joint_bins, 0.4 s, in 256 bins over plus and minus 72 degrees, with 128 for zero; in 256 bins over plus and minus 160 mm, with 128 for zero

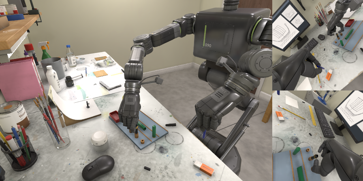R joints 81 10 -86 59 74 -48 6, 626 45 63, 0 0 -100, 71 71 0, 15, tips 17 26 106, 17 68 107, 6 43 74, -10 40 66, -21 39 59. L joints 119 61 -123 108 79 -43 32, 519 270 163, 0 0 -100, -94 34 0, 0, tips 15 -35 125, 16 -53 126, 7 -44 68, -10 -41 61, -22 -40 55. Torso joints 248. Base. Camera 898 478 511, -48 -73 -48, -82 57 -4

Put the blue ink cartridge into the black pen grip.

131 129 130 131 129 124 129 39 128 128 128 128 128 128 128 128 128 128 128 128 128 128 128 128 128 128 128 128 128 128 0 128 128 128 128 128 128 128 128 128 128 128 128 128 128 128 128 128 128 128
